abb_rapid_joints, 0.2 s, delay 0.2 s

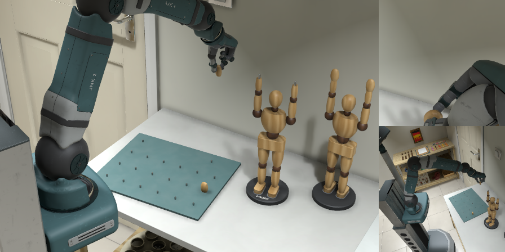R joints -14 19 100 23 18, 633 164 378, 0 19 -98, 100 -1 0, 4, tips 16 32 125, 16 58 126, 6 44 66. Torso joints 626. Camera -395 -1052 1194, 51 67 -54, 80 -60 0
MoveAbsJ [-13.6,18.7,100.3,22.8,17.9], vmax, fine, tool0;
g_MoveTo 4.1;
Set_thumb [16.1,31.8,124.8];
Set_index [15.9,57.9,125.6];
Set_middle [6.4,43.7,66.2];
Set_torso [625.9];

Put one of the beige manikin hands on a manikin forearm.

MoveAbsJ [-4.5,18.0,93.6,30.0,17.1], vmax, fine, tool0;
g_MoveTo 0.0;
Set_thumb [16.9,37.7,123.4];
Set_index [16.8,52.2,123.8];
Set_middle [6.3,43.7,66.0];
